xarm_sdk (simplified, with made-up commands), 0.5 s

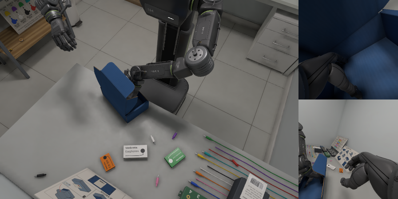R 537 -202 1116, 0 58 -82, 72 56 40, 29, tips 13 20 104, 18 60 105, 4 63 105, -11 62 102, -23 63 92. L 529 43 814, 0 1 -100, -100 4 0, 81, tips 13 9 104, 17 -88 104, 4 -91 104, -11 -90 102, -23 -88 86. Base. Camera 921 375 1740, -44 -23 -86, -51 86 3
right.set_servo_cartesian([537.2, -202.5, 1116.5, 154.1, -24.6, 139.4])
right.set_gripper_position(309)
right.move_thumb(12.7, 19.7, 103.8)
right.move_index(17.8, 60.4, 104.9)
right.move_middle(3.5, 62.8, 104.9)
right.move_ring(-10.6, 61.8, 102.4)
right.move_little(-23.1, 63.2, 91.8)
left.set_servo_cartesian([529.2, 43.3, 813.6, -179.8, 0.5, -92.1])
left.set_gripper_position(850)
left.move_thumb(13.3, 8.8, 103.8)
left.move_index(17.2, -87.7, 104.5)
left.move_middle(4.5, -91.1, 104.4)
left.move_ring(-10.6, -90.1, 102.2)
left.move_little(-23.3, -87.7, 85.8)
base.move(0.0, 0.0, 0.0)

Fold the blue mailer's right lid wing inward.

right.set_servo_cartesian([476.8, -174.1, 1071.2, 160.2, -4.2, 143.7])
right.set_gripper_position(283)
right.move_thumb(12.7, 20.4, 104.4)
right.move_index(17.8, 58.9, 105.5)
right.move_middle(3.5, 62.0, 105.0)
right.move_ring(-10.6, 58.4, 102.4)
right.move_little(-23.2, 60.6, 91.8)
left.set_servo_cartesian([526.3, 58.6, 818.7, -180.1, 0.5, -96.9])
left.move_thumb(12.3, 10.6, 103.2)
left.move_index(17.2, -89.6, 103.6)
left.move_middle(2.8, -89.6, 104.9)
left.move_ring(-10.5, -89.8, 102.2)
left.move_little(-23.5, -87.3, 86.2)
base.move(0.1, 0.0, 0.0)
